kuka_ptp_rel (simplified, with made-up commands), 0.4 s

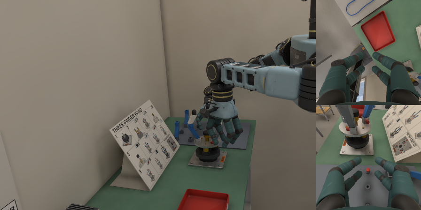R joints 40 64 -66 63 142 -67 -24, 471 -347 100, 17 79 -59, 98 -17 5, 29, tips 19 -22 131, 19 22 131, -19 23 131, -19 -23 131. L joints 106 70 -101 127 -84 90 14, 383 248 291, 0 0 -100, 75 -66 0, 16, tips 19 16 131, 19 -16 131, -19 -16 131, -19 16 131. Torso joints 845. Base. Camera 396 1074 674, 21 -93 -29, -98 -19 -10

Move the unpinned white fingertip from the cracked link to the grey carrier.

R: PTP_REL {A1 10.49, A2 10.62, A3 2.83, A4 26.65, A5 -19.19, A6 0.38, A7 19.28}
R: GRIP(28.3)
L: PTP_REL {A1 -0.03, A2 -0.18, A3 -0.01, A4 -0.20, A5 0.02, A6 -0.01, A7 -0.02}
L: GRIP(16.8)
